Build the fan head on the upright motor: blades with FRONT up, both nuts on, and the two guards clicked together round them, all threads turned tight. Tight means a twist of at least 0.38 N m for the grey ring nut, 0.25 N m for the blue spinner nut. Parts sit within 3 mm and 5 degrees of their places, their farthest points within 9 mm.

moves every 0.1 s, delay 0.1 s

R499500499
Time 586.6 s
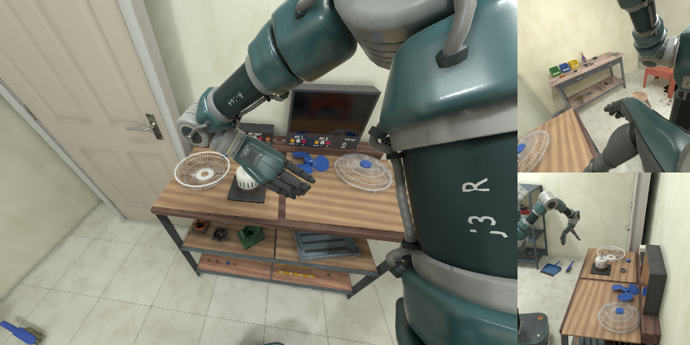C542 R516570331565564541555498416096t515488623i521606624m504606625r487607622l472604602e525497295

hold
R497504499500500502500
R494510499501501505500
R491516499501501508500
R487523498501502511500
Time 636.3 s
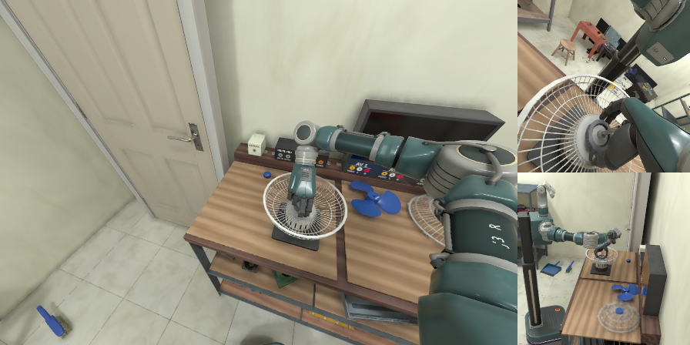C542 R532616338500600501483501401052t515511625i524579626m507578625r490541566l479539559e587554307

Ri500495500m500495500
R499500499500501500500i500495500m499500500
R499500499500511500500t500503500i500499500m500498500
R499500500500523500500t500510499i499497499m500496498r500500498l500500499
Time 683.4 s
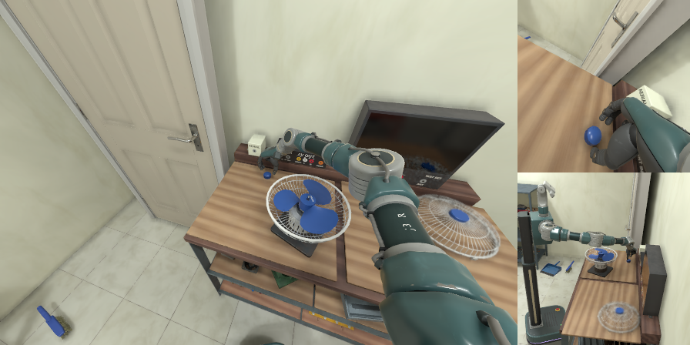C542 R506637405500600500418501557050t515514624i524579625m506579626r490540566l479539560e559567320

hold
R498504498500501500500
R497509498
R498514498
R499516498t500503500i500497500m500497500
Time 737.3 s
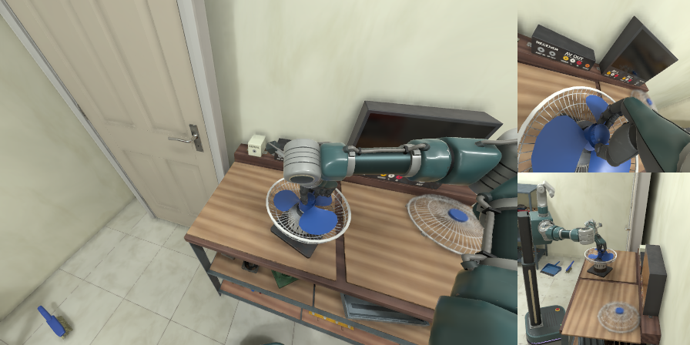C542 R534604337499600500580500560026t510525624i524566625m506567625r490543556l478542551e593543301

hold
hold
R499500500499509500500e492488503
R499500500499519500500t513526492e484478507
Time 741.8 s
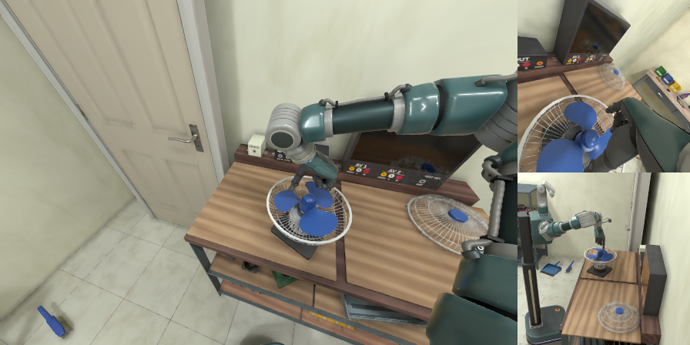C542 R535593337499600500599501510071t515488623i515605624m506544575r490540566l478539560e581522301

R514501499498496499500t500511501i499489501m500500499
R527501500497492500500t500514501i500487501
R540502500496488499500i500487500
R549503500495485498500t500505499i500495500
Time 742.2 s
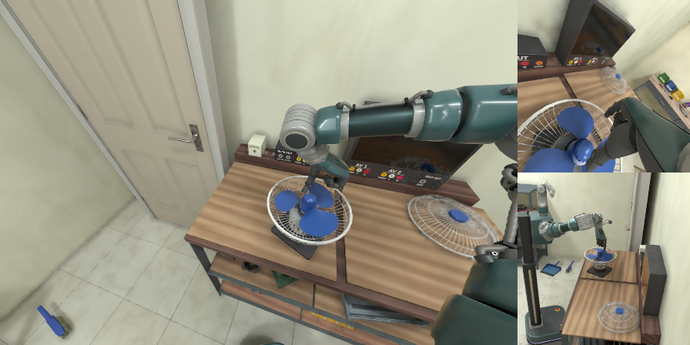C542 R547594337501600495598500522048t515503626i515589626m506544574r490540566l478539560e591525294

R551504500494484498500t500503498i500496500e539518466
R552504500494483497500t500500499e536520464
R551503500495483497500t500504500i501491500m500500499l501500499
R551504500495484497500t500502500i500499500m501500500l501500500e533537464
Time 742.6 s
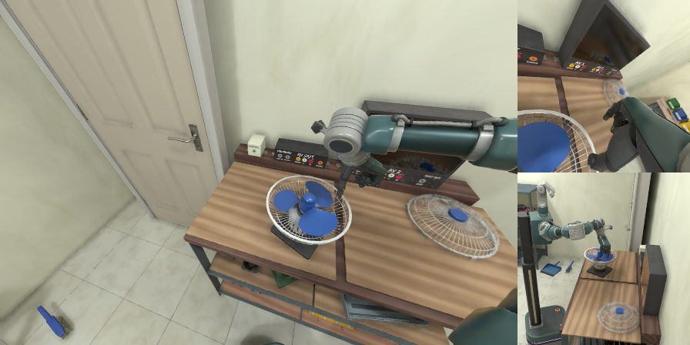C542 R570595337506599487589501545043t515505624i515584626m506544574r490540566l479539560e607534279

R552504500495484496500t500505500i500497500m500500501e529543464
R553505500495484495500t500503500i500503500m500500501e523543465
R552506500496483495500i500501500e518539464
R551508500496483495500e514534465
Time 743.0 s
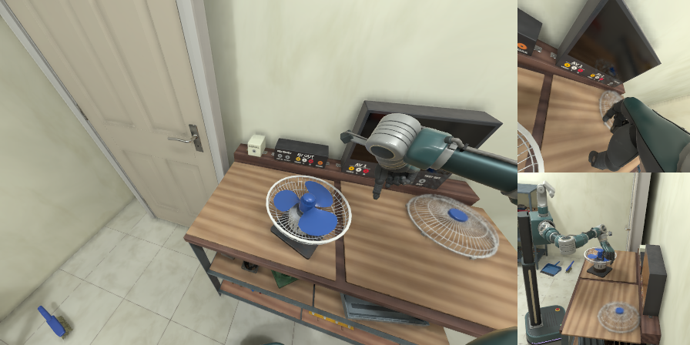C542 R593598338515597482575501566039t515509624i515583626m506544575r490540566l479539560e617552264

R551510500496483495500e510530467
R550512500496483494500e508527469
R550514500497483494500e505523471
R549516500497484494500e503519472
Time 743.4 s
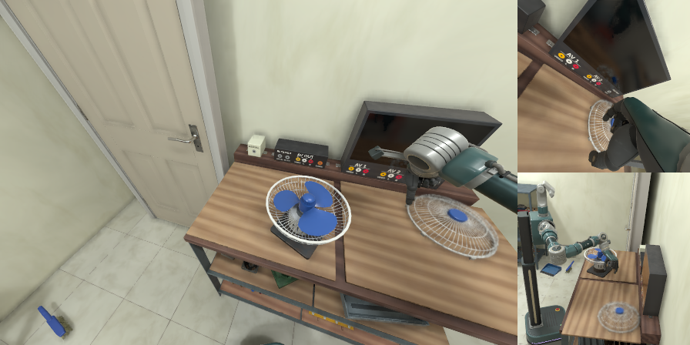C542 R616603339527594481557501582039t515510624i515583626m506544575r490540566l479539560e620564250

R549517500497484494500e501517477
R548517501498483494500
R548517501498483494500
R549517500499483493500
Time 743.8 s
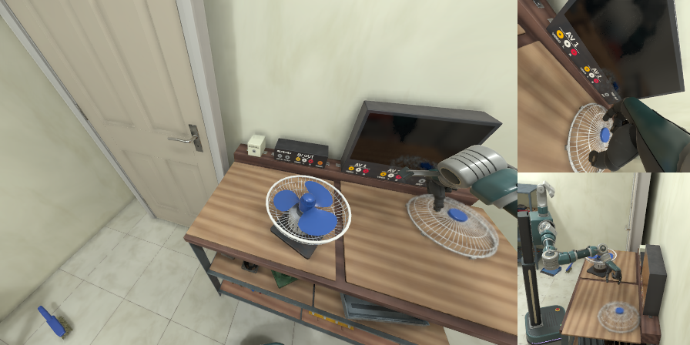C542 R638610340539591484535501594039t515510624i515583626m506544575r490540566l479539560e620570241

R549517500499483493500
R548517500500483494500e499507492
R547517501500484494500e499505497
R543518501500485494500
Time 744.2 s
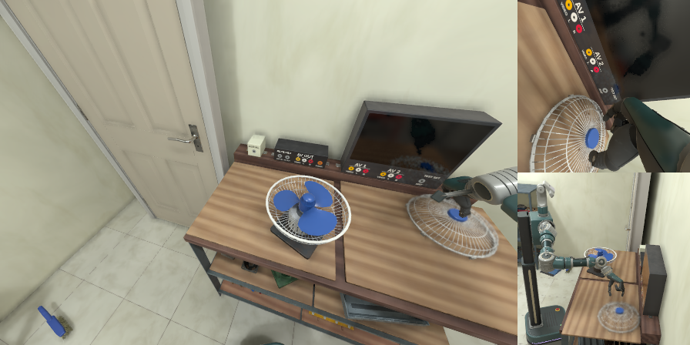C542 R661619340550586494511501599039t515510624i515583626m506544575r490540566l479539560e620572238

R536519501501487495500
R521517501501492497500
R508513500e501492507
R500507499e501493505
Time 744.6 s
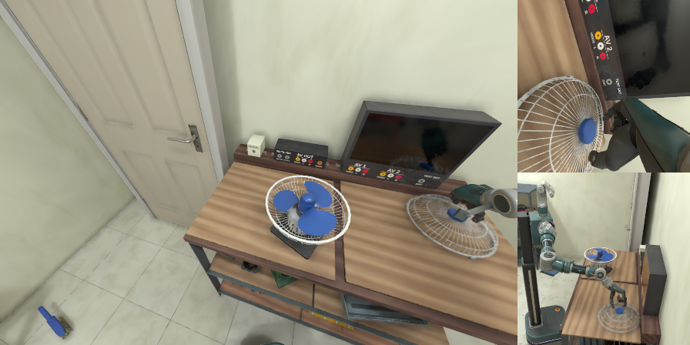C542 R672626341555584500499500600039t515510624i515583626m506544575r490540566l479539560e620570240

hold
hold
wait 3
R498499500
hold
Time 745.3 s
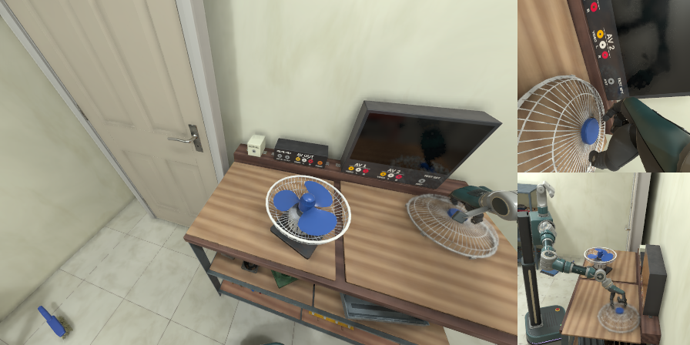C542 R671627341555584501499500600039t515510624i515583626m506544575r490540566l479539560e620569240

R498499500
R498499499
hold
hold
R499504498500499500500
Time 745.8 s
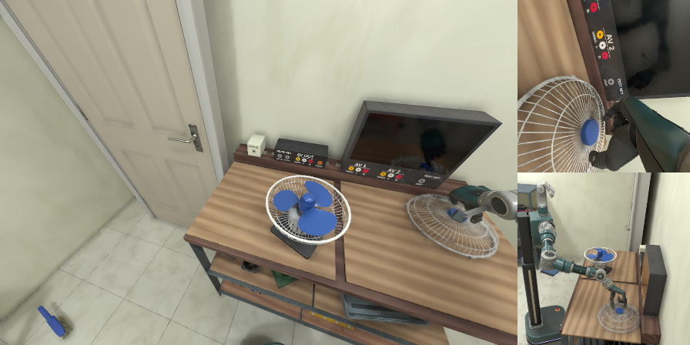C542 R671627341555584501499500600039t515510624i515583626m506544575r490540566l479539560e620569240

R499510498t500502500i500498500
R499512499t500504500i500495500
R499510500t500504500e500492506
R499506499t500504500i500495500e500492505
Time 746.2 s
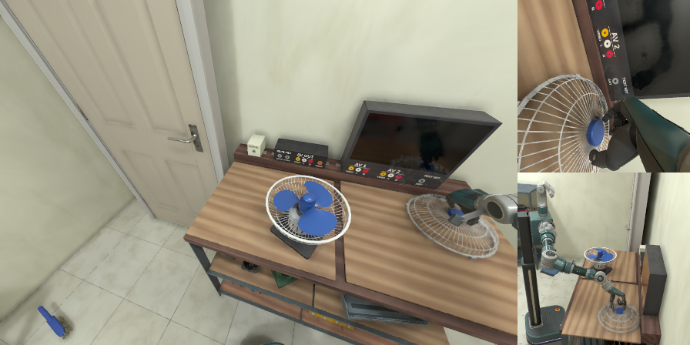C542 R672632341554584501498500600034t515513624i515580626m506544575r490540566l479539560e620567241

Rt500504500i500500499e500495504
R498500499t500504500i500501500
R498500499500499500500t500504500
Rt500501500i500497500
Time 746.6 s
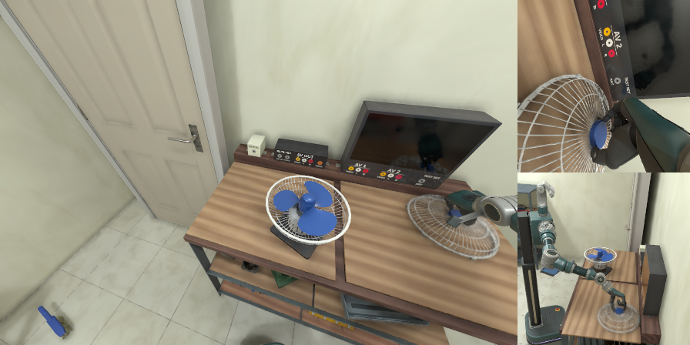C542 R671633341554584501497500600031t515516624i515580625m506544575r490540566l479539560e621566242

R499500498t501505499i501492499m500500498r500500499l500500499
R499501498t501509499i501487499m500500497r500500497l500500497
R499501498500499499500t501511499m500500497
Rt501512499i501488499m500500497r500500497l501500497
R498501499500500500500t501513498i501488498m500500497r500500497l501501498
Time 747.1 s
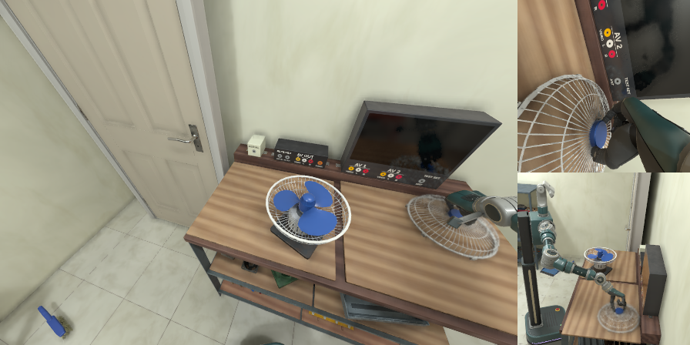C542 R672633341555583502496500600029t514517624i515577625m506544572r490540563l479539557e621567242

Rm500500497l501501498
R498500499t502512498m500500497r500500497l500500498
R499494498500497500500
R499487498500495500500m500500497r500501497l500500498
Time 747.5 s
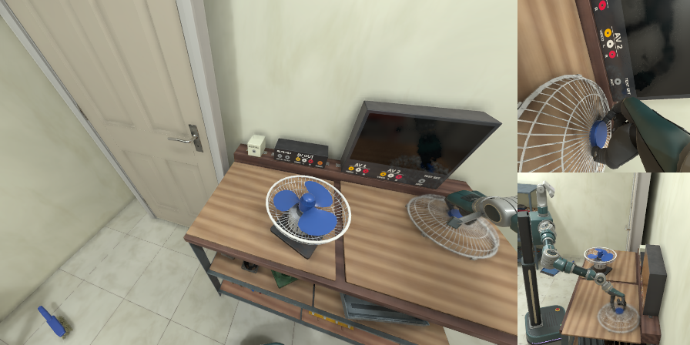C542 R672632341555584503495500600028t515517624i514577625m506544567r490540559l479540554e621567241

R498478498500493500500
R497474498500491500500t500513498m500500497l500501498
R497476498501492500500
R498482499501494500500m500501498r500501499
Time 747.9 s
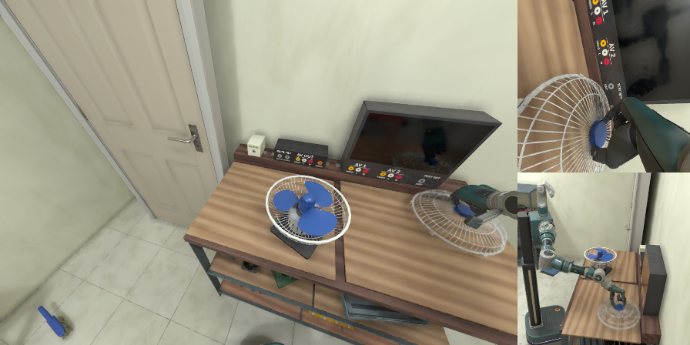C542 R671623341554584509483500599028t515517624i514577625m506544564r490541557l478541552e621568238

R498490499500497500500
Rm500501499l500501499
Rr499501499
hold
R498498499500499500500
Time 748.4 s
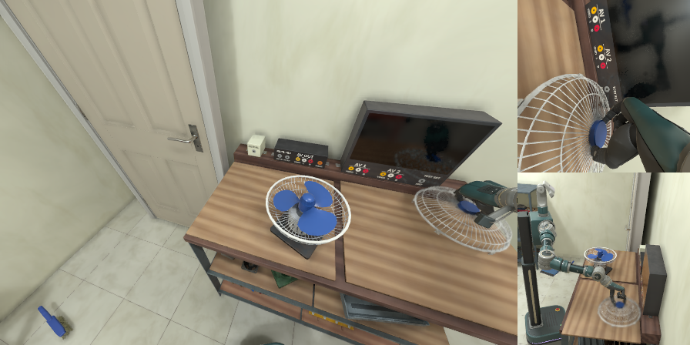C542 R671621341554584511481500598029t515517624i514577625m506545563r490542556l478542551e620568237

R493495499500498500500
R486491498500497500500
R475485497500494500500
R465479497500491500500
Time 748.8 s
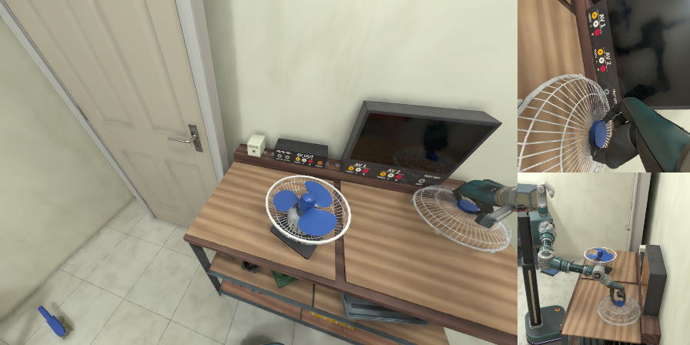C542 R667618341553584513477500597029t515517624i514577625m506545563r490542556l478542551e620568234

R460475496500489500500e498508486
R458474497500489500500t499512498i502488498r500501500
R457473498500489500500
R457474497500488501500
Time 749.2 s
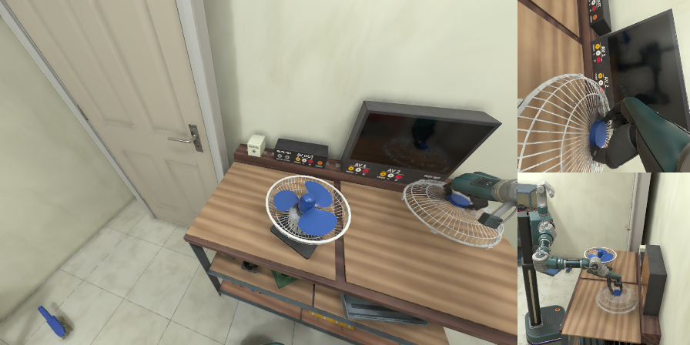C542 R650608340551583521462500592029t515517624i515577625m506545563r490543556l478542551e619571228

R457474497500488501500
R458474497500488500500e499505498
R457474498500488500500
R457474498500489501500
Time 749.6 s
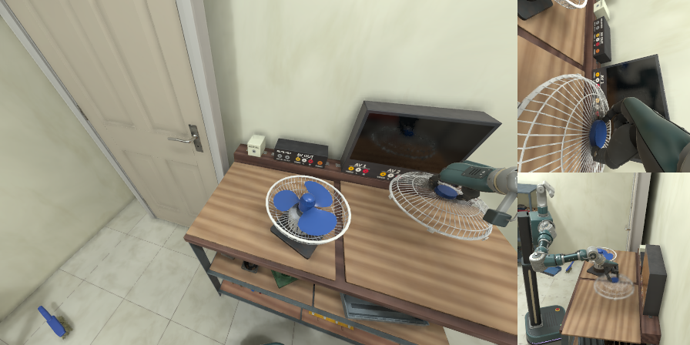C542 R632597339546583530445500584029t514517624i515577625m506545563r490543556l478542551e619572226

R456476497500489501500
R455478497500488500500
R454482497500488500500e501500507
R453485497499488500500e501501510
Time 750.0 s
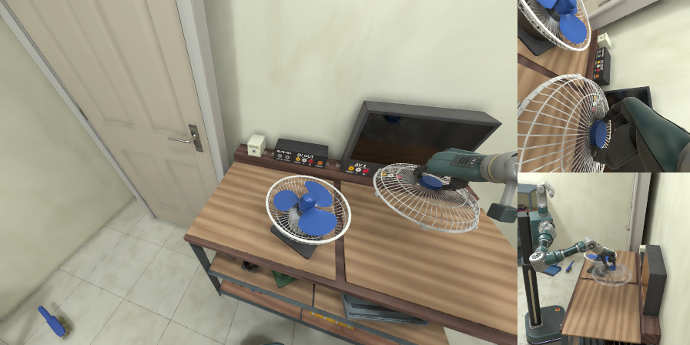C542 R613587339540583538432500573029t514517624i515577625m506545563r490543556l478542551e620571228

R452489497500488500500
R451491497500488500500
R451493497500489501500
R452494497500489501500
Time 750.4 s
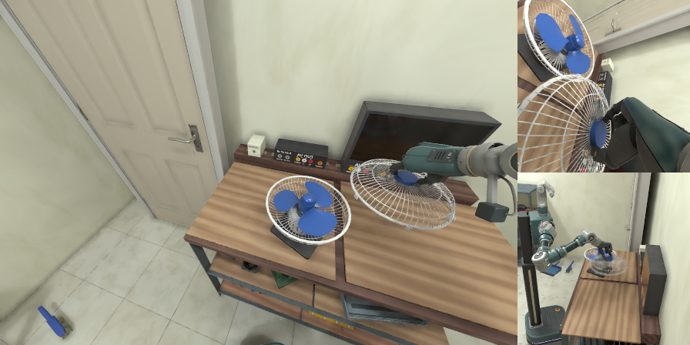C542 R592583337533583544420500560029t514517624i515577625m506545563r490543556l478542551e620569232

R451495497500488500500
R451495497500488500500e501494518
R451495497500488500500t502512498e501495520
R452497497500488501500
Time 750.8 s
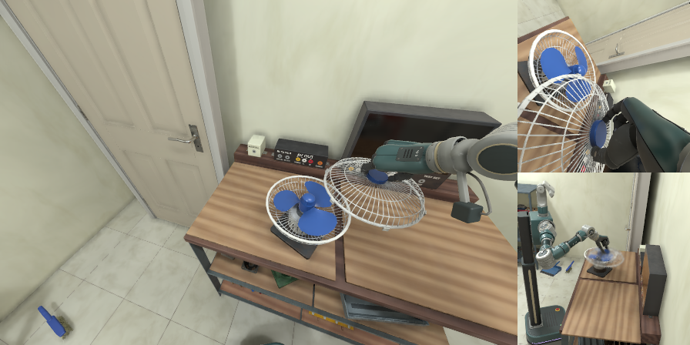C542 R571581336525584549411500545029t514517624i515577625m506545563r490543556l478542551e621566240

R454501497500488501500
R456506496500488500500
R460510496500488500500
R463514497500489500500
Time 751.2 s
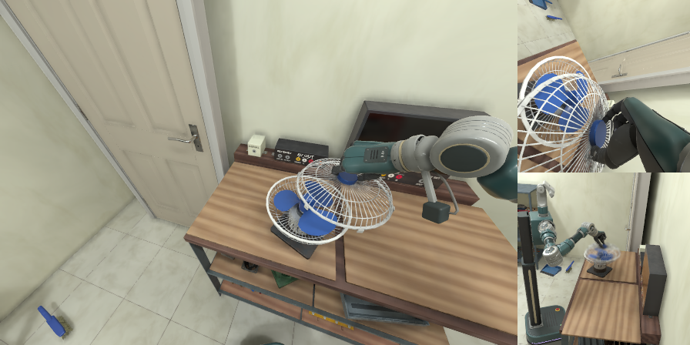C542 R551582335516584552404500528029t515517624i515577625m506545563r490543556l478542551e621561250

R464516497500489500500
R467517498501489500500
R475513498501491501500
R483508497500494501500
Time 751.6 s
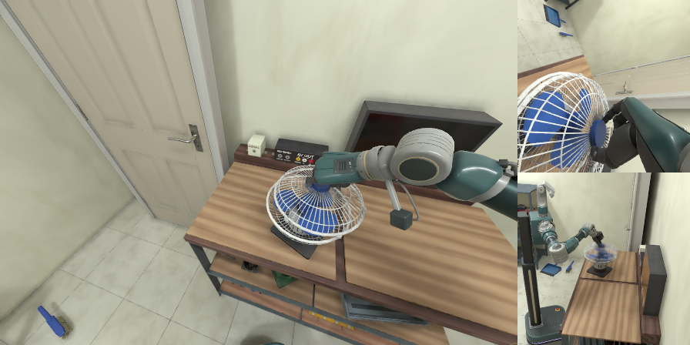C542 R537590335507584554401501512029t515517624i515577625m506545563r490543556l478542551e619558257

R491503497
Rt499513498
R499499499
hold
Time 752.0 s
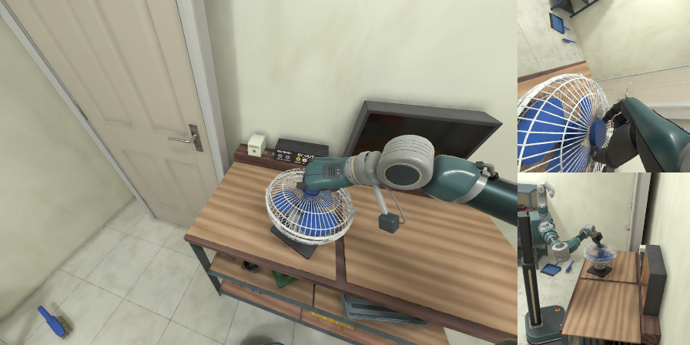C542 R533591334504584554400500508029t515517624i515577625m506545563r490543556l478542551e619558259

hold
hold
hold
hold
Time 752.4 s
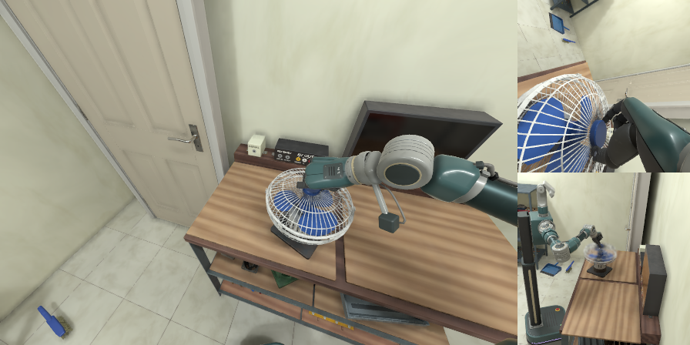C542 R533591335504584554400500508029t514517624i515577625m506545563r490543556l478542551e619558259

R500499498
hold
hold
Rt501512498
R499501499
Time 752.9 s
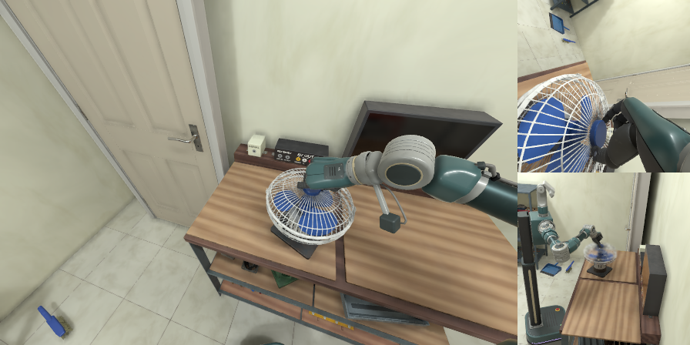C542 R534591334504584554400500508029t514517624i515577625m506545563r490543556l478542551e619558258

R499504500501500500500
R500507500
R499509499501500499500
R499509499
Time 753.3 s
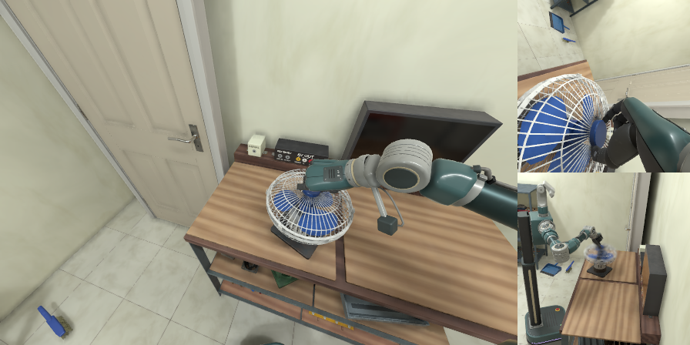C542 R534594335505583555400500508029t515517624i515577625m506545563r490543556l478542551e619559258

R499508498
R499505498
hold
R499501499
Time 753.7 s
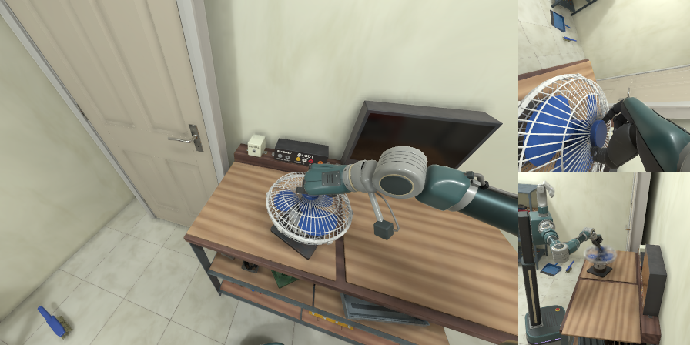C542 R534596335505583556400500508029t514517624i515577625m506545563r490543556l478542551e619559258

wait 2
R499504499
R499508499
R499512499
R500515500
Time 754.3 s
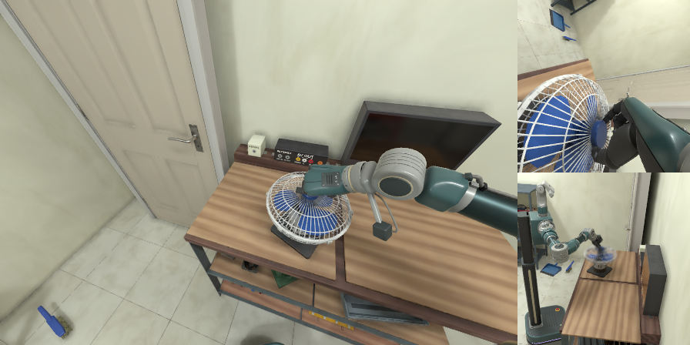C542 R534597335504582557400499509029t512517624i514576625m506545563r490543556l478542551e620559258

R500518501
R500521501
hold
R500520501
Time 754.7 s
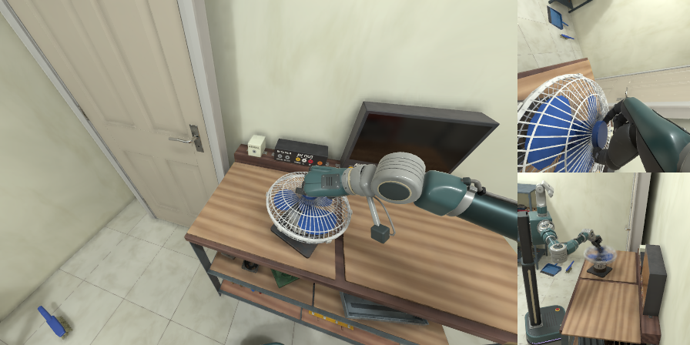C542 R534598336504581559400498509029t511517624i513577624m506545563r490543556l478542551e620560258

hold
R499501503500500500500
hold
hold
hold
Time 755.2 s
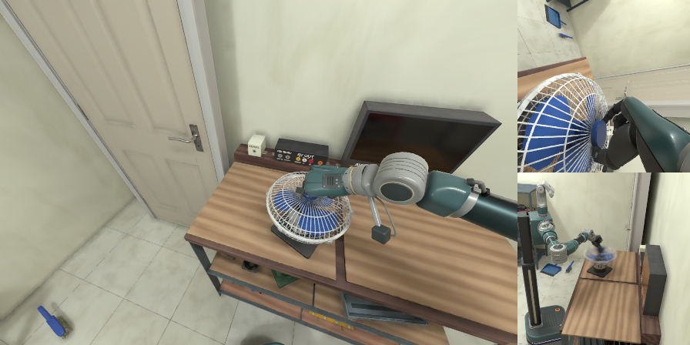C542 R534597335504581559401497510029t513517624i515577625m506545563r490543556l478542551e620560256

hold
R499502500
R499501500
hold
R499499500498499499500
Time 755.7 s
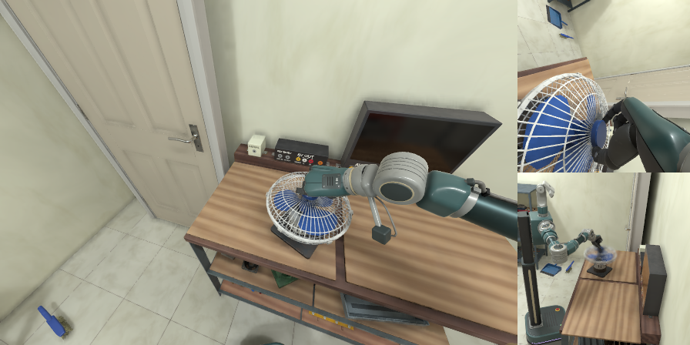C542 R534597335504581559400498509029t513517624i515577625m506545563r490543556l478542551e620560256

R499498500497499499500
R499498500497499499500
R499497500t500512499i501487499
R499497499499500500500
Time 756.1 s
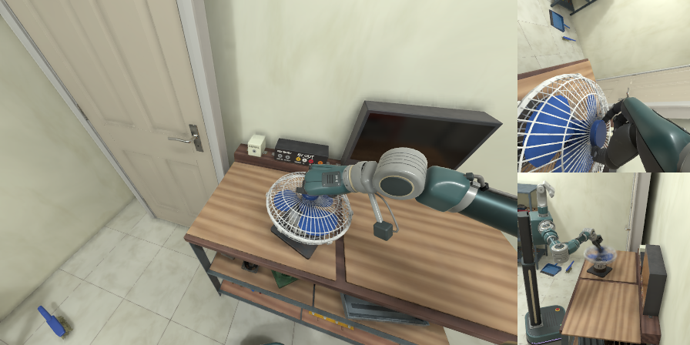C542 R534597335504583555400500508029t515518624i516577625m506545563r490543556l478542551e619559258

R499498499
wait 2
Rt499509499i500490499
Rt500503500i500497500
Rt500499500i500501500
R499499500500499500500t500499500i500501500
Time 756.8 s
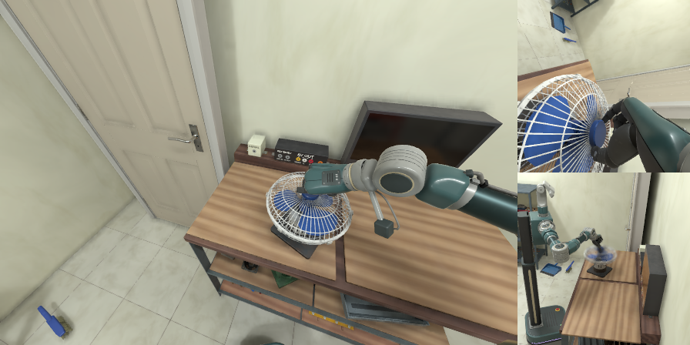C542 R534596335504583555400500508030t514517625i516578626m506545563r490543556l478542551e619559258

R499500499t500498500i500502500
Rt500497500i500502500
Rt500494500i500505500m500499502r500499501l500499501
R499499498500499500500t501490500i500510500m500499505r500500503
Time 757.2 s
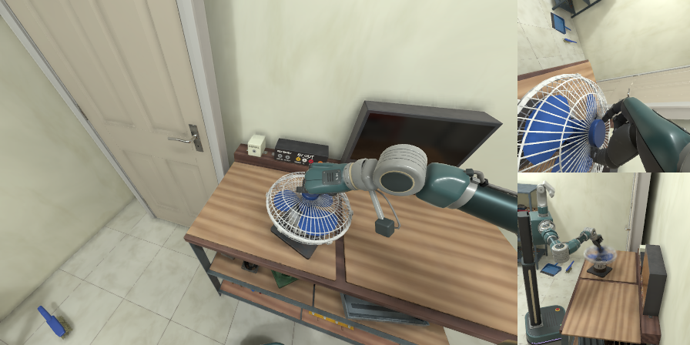C542 R534596335503584555400500507035t514513625i516581626m506545563r490543556l478542551e619559258

R499494499t501491500m500498507r500499504l501498505
R499486499m500499507r500497504l501499503
R501475499i499501499m500500506r500498506l501499506
R505465499
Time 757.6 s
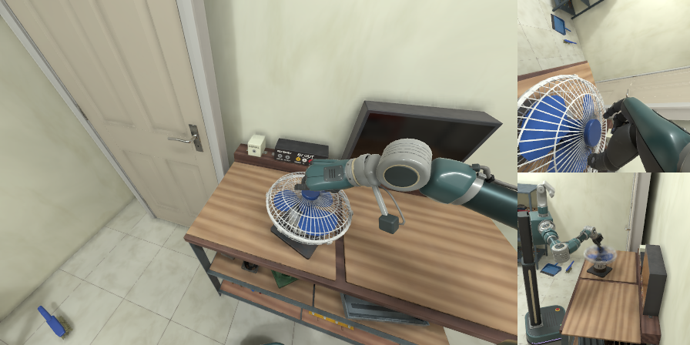C542 R534590335503584555400500506047t515505625i515589626m506543572r490540562l478540556e619558258

R517462500l500499504
R530464500m500500501r500500502l500500502
R539469500
R542475501
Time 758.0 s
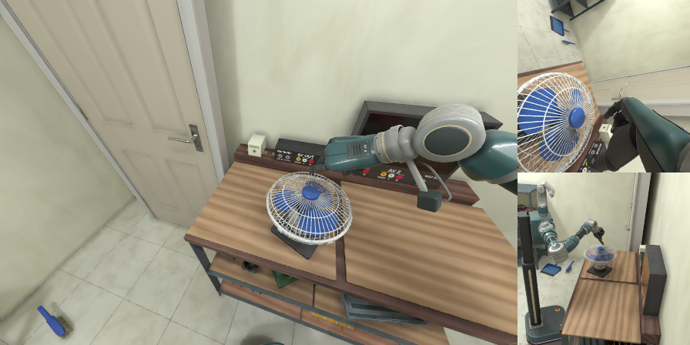C542 R546575336503583555400499506047t515504625i515589625m506543574r490540566l478539560e620559253

R540479502
R536482501
R525486500
R515491500
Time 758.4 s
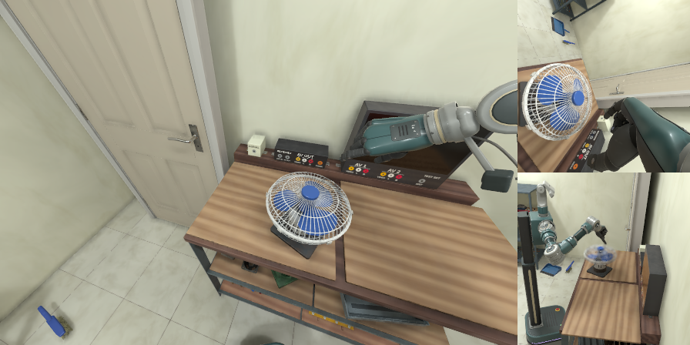C542 R562567337503583555400499506047t515504625i515589625m506543574r490540566l478539560e621560249

R506496500
R501499499
hold
hold
